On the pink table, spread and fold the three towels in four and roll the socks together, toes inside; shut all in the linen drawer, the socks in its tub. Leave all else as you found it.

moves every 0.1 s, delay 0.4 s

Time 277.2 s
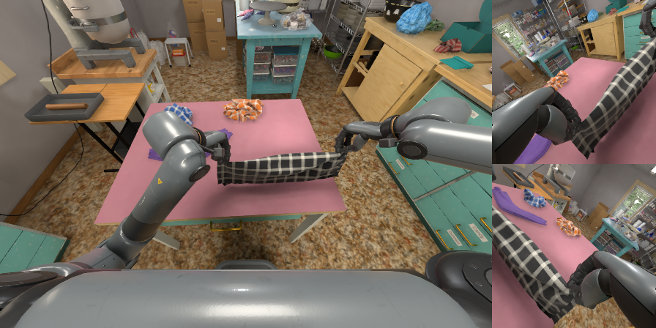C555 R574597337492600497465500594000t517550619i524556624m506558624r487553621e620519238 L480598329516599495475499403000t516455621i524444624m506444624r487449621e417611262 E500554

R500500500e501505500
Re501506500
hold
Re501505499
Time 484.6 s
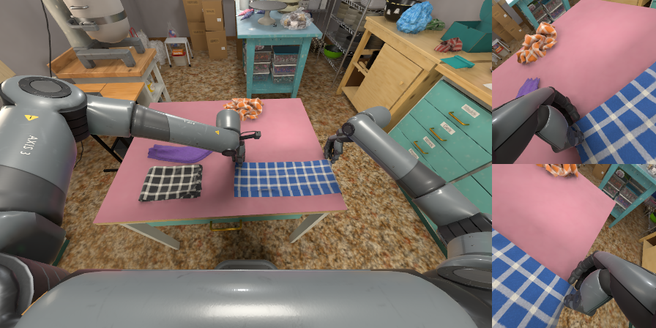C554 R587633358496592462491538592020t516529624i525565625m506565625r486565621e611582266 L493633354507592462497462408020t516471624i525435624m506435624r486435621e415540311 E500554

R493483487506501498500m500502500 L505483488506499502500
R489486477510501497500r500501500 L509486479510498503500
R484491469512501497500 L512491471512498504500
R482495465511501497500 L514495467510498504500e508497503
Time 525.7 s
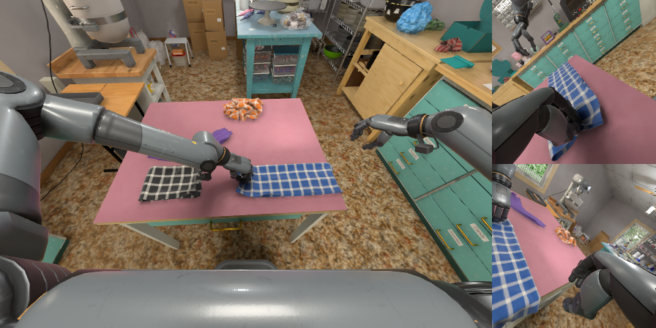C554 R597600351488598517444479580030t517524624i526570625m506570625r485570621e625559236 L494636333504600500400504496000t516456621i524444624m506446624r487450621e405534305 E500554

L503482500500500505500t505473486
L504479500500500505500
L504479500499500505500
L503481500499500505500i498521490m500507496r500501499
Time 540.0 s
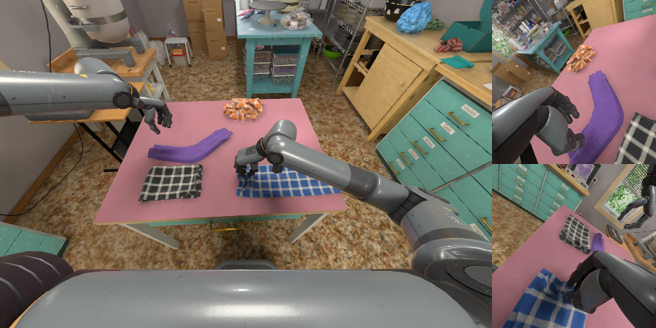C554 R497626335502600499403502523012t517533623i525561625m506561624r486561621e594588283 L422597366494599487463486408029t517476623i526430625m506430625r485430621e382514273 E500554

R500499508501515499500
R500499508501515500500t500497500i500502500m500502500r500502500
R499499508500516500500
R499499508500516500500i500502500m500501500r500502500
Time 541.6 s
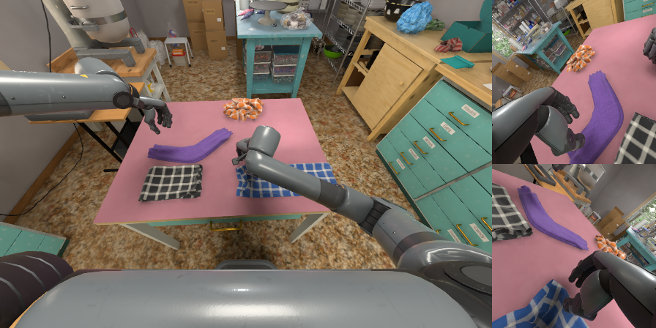C554 R496626348502600496464504593030t517524623i526570625m506570624r485570621e580599282 L422597366494599487463486408029t517476623i526430625m506430625r485430621e382514273 E500554

hold
hold
hold
R499502499t500499500i500501500m500501500r500501500
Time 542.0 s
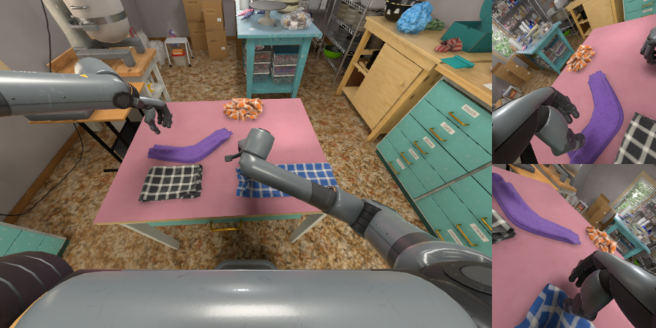C554 R496628350501600496478504597031t517523623i526570625m506571624r485571621e577601282 L422597366494599487463486408029t517476623i526430625m506430625r485430621e382514273 E500554

R499508498
R499512497t500499501
R499513497501500500500
R499513498
R499512498
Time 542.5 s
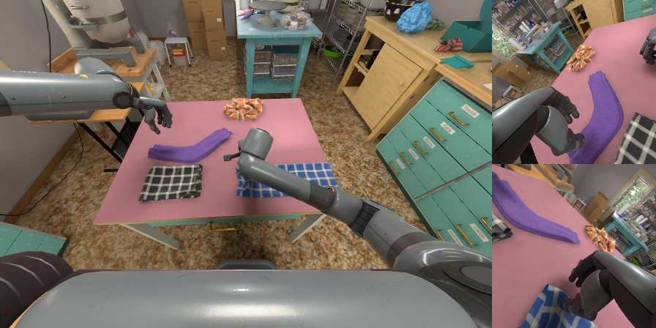C554 R496629350501600496479504598032t517523623i526571625m506571624r485571621e577601281 L422597366494599487463486408029t517476623i526430625m506430625r485430621e382514273 E500554

R499510498t500499500r500501500
R499507499
R500506499i500501500
hold
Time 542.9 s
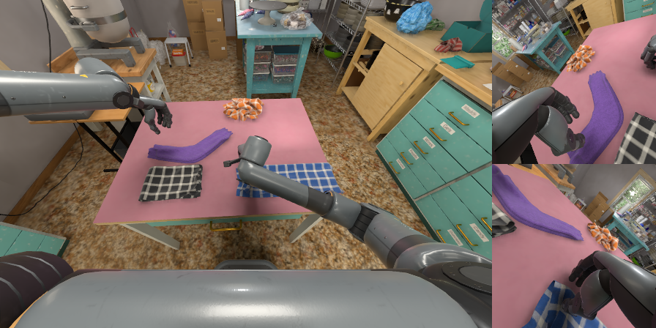C554 R495634349501600497479503598033t516522624i526571625m506572624r485572621e577603279 L422597366494599487463486408029t517476623i526430625m506430625r485430621e382514273 E500554

R500505499t501499500
hold
R500504499t502499500i500501500
hold
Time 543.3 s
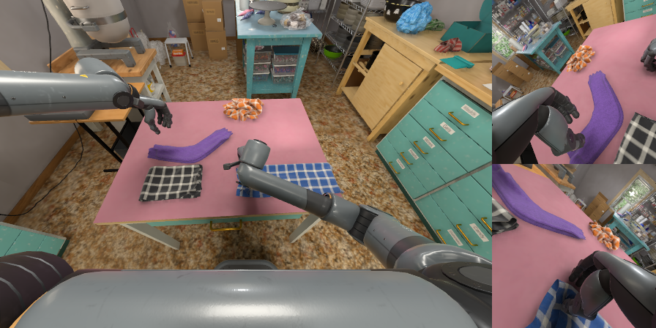C554 R495636349501600497479503598033t516522624i526571625m506572624r485573621e576603279 L422597366494599487463486408029t517476623i526430625m506430625r485430621e382514273 E500554

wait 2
Rt501500500r500497500
Rt501505500i500498500m500499500r501494500
Rt502513498i500494499m500496499
Rt503522495i499489498m500494499
Rt503521494i499489497m500494498r500498500
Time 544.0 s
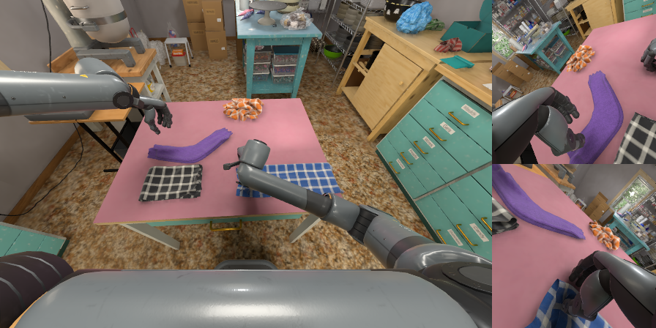C554 R495636349501600497479503598033t516522623i526572624m506572624r485572621e576603279 L422597366494599487463486408029t517476623i526430625m506430625r485430621e382514273 E500554

R501503501t500493501i500504501m500502501r500503500
Rt499489503i501506502m500502501r500499500
R501502500t499493503i500504502m500501501r500496500
Rt500503500i500499500m500498500
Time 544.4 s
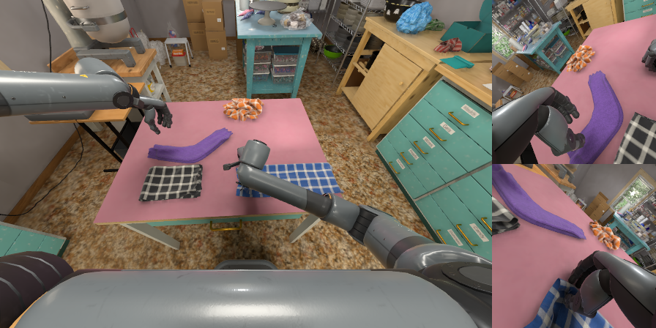C554 R495636349501600497479503598009t518539620i525562622m506566623r486566621e576603279 L422597366494599487463486408029t517476623i526430625m506430625r485430621e382514273 E500554

R501504499
Rt501508498i500495499m500497499r500498500
Rt501512497i499493499m500496499
Rt502518493i499490497m500495498
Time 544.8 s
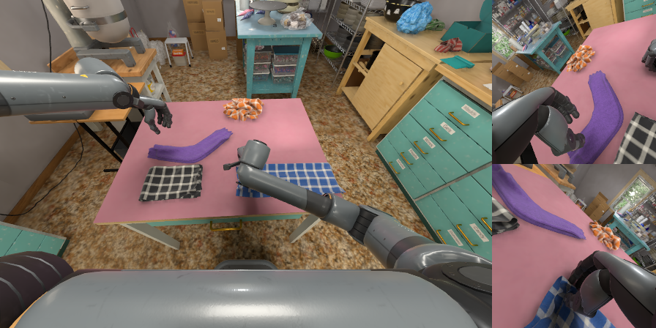C554 R495636349501600497479503598017t517533622i525565624m506567624r486564621e576603279 L422597366494599487463486408029t517476623i526430625m506430625r485430621e382514273 E500554

Rt503522491i499488496m500493498r500498500
Rt503519491i499488496m500493498r500497500
R501503500i499488496
Rt503518491i499487495m500494498r500498500
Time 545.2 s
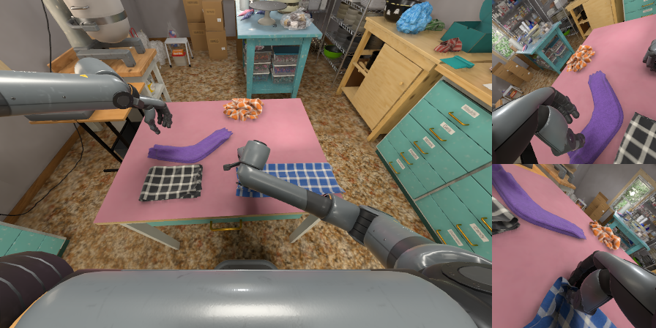C554 R495636349501600497479503598002t518543619i525559623m506562623r486562621e576603279 L422597366494599487463486408029t517476623i526430625m506430625r485430621e382514273 E500554

R501504500t503517493i499488496r500498500
Rt503519491i499486495m500493498
Rt503520490i499485495r500498500
Rt503521489i499484494m500492497
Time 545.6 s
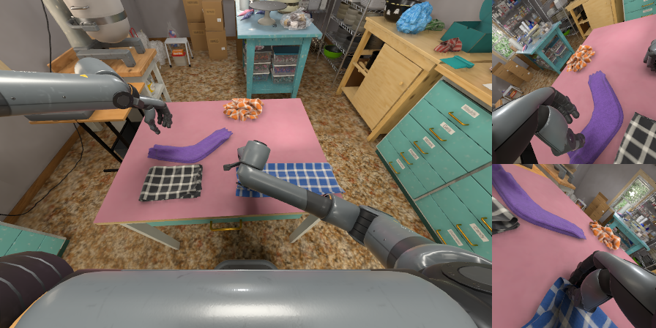C554 R495636349501600498479502598000t518545619i525559623m506560623r486559621e576603279 L422597366494599487463486408029t517476623i526430625m506430625r485430621e382514273 E500554

Rm500492497
Rr500499500
R501504500
Rm500492497
Ri499484494
hold
Rt504522489r500499500
R501504500m500492497
hold
Ri499483493
Rt504523488m500491496
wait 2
R501503500
R501499500499501500500
R502493500500501501500
R502484499500501503500
R503477498500502504500r500499500
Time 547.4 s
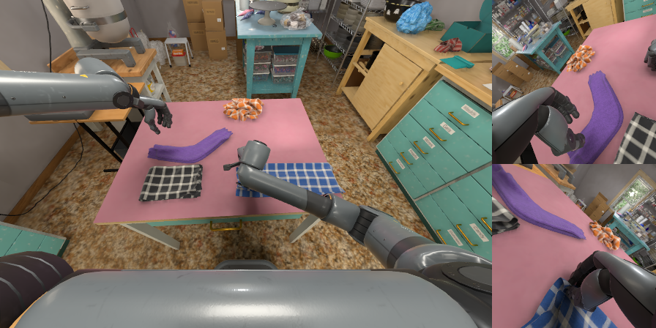C554 R495636349501600498479502598000t517544620i525559624m506559624r487555621e577603279 L422597366494599487463486408029t517476623i526430625m506430625r485430621e382514273 E500554

R503474498500502505500
R503472499500502505500
R503470500500502506500
R504470500500501506500
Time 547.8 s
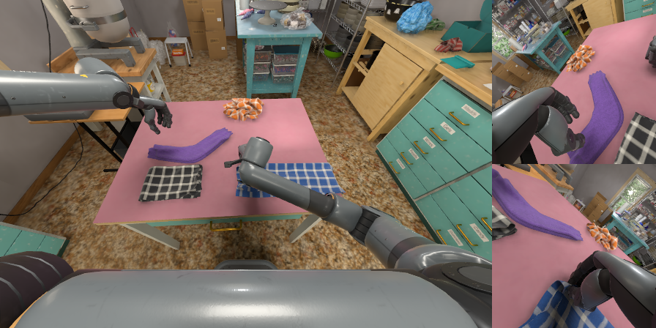C555 R496630348497600497481502598000t517545620i525559624m506559624r487555621e577603278 L422597366494599487463486408029t517476623i526430625m506430625r485430621e382514273 E500554

R504471499500501506500e505496502
R505471499501501506500e505496502
R505470499501501507500e504498501
R504471499500502508500
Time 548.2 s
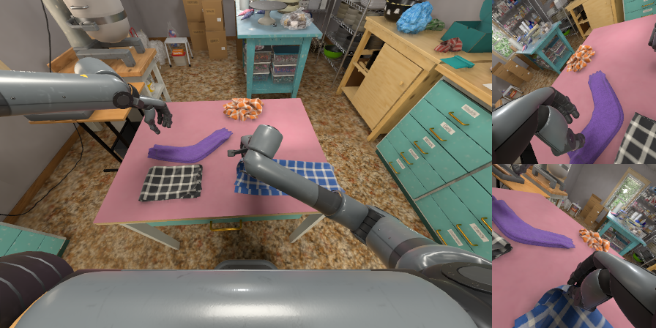C555 R497617348488599498483500599000t517545620i525559624m506559624r487554621e579602278 L422597366494599487463486408029t517476623i526430625m506430625r485430621e382514273 E500554

R505471500500502508500
R505471500501501507500
R505471500501501507500
R505471499501502508500
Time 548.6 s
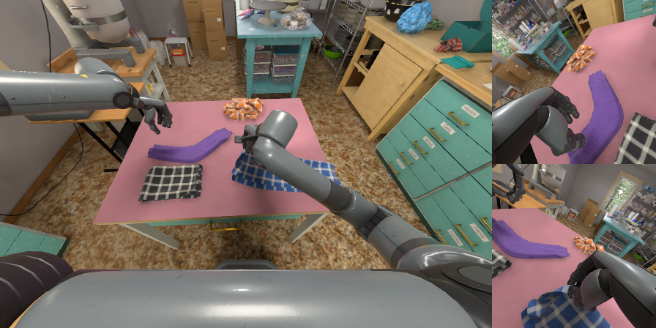C554 R499604347477597499485497599000t517545620i525559624m506559624r487554621e580601279 L422597366494599487463486408029t517476623i526430625m506430625r485430621e382514273 E500554

R505474499501501508500
R505479500501501507500
R504484500500501505500
R503489500500501503500
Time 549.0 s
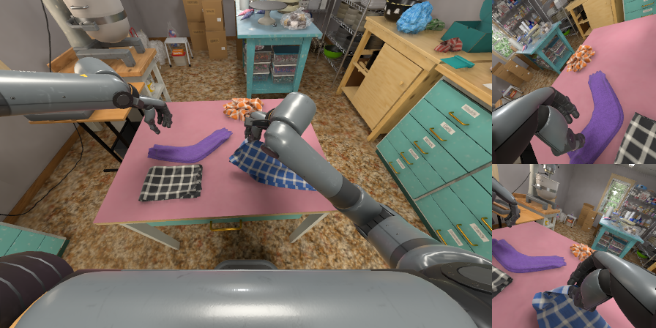C555 R501591347466594501488494599000t517545620i525559624m506559624r487554621e580601279 L422597366494599487463486408029t517476623i526430625m506430625r485430621e382514273 E500554

R501494500500500502500
hold
R500500500
hold
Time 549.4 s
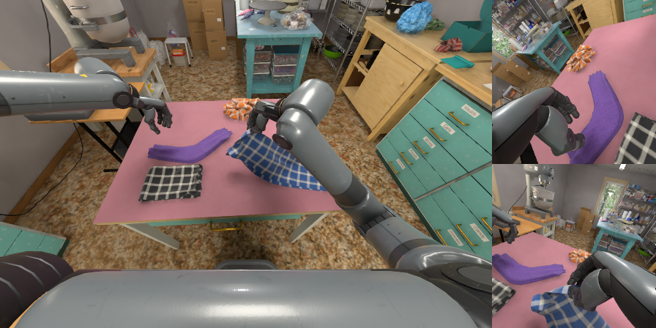C554 R502583347458591502490493599000t517545620i525559624m506559624r487554621e580601279 L422597366494599487463486408029t517476623i526430625m506430625r485430621e382514273 E500554

hold
hold
hold
hold
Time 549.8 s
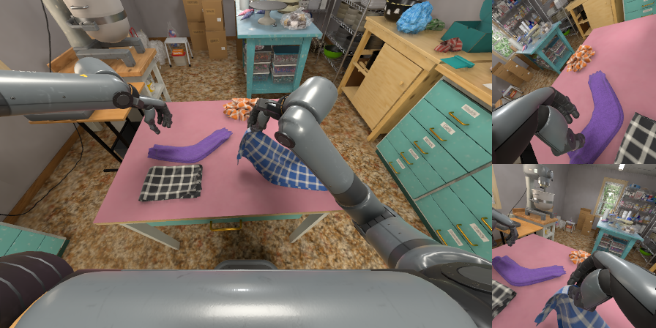C554 R502583347457590502489493599000t517545620i525559624m506559624r487554621e580601279 L422597366494599487463486408029t517476623i526430625m506430625r485430621e382514273 E500554

hold
hold
hold
hold
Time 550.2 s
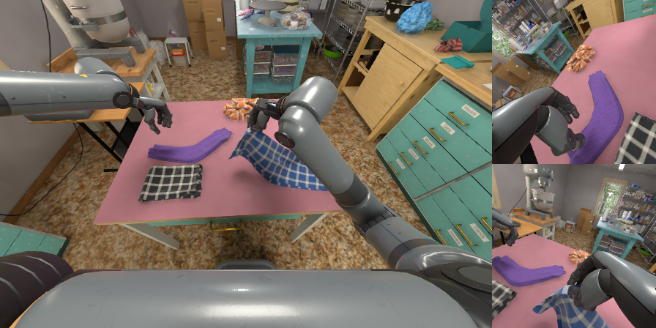C554 R502583347457590502489493599000t517545620i525559624m506559624r487554621e580601279 L422597366494599487463486408029t517476623i526430625m506430625r485430621e382514273 E500554

hold
hold
hold
hold
